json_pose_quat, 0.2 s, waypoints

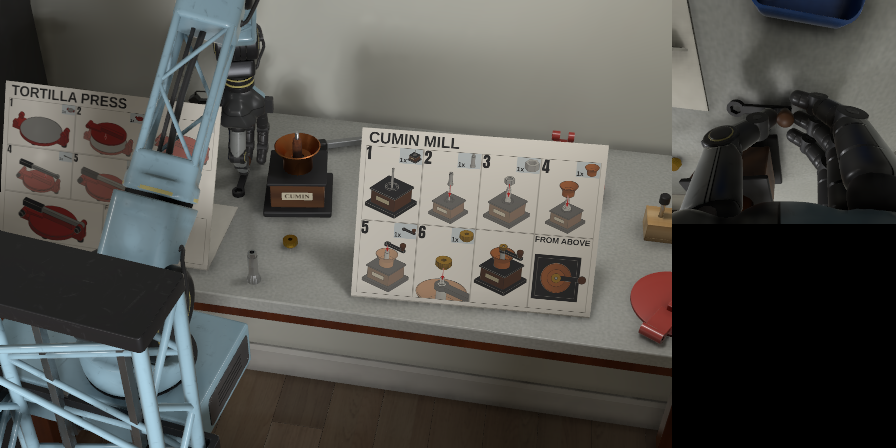R 743 133 36, 0 0 -100, 98 19 0, 19, tips 0 -20 176, 30 16 177, 0 22 179, -30 15 178. Camera -782 -582 1237, 73 25 -63, 32 -95 0
{"arm": {"position": [0.743, 0.133, 0.036], "rotation": [0.002, 0.635, 0.773, 0.001], "gripper": 0.019, "thumb": [0.000, -0.020, 0.176], "index": [0.030, 0.016, 0.177], "middle": [0.000, 0.022, 0.179], "ring": [-0.030, 0.015, 0.178]}}

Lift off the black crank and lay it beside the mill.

{"arm": {"rotation": [0.002, 0.637, 0.771, 0.002], "gripper": 0.018, "thumb": [0.000, -0.021, 0.176], "index": [0.030, 0.017, 0.177], "middle": [0.000, 0.022, 0.178], "ring": [-0.030, 0.016, 0.177]}}
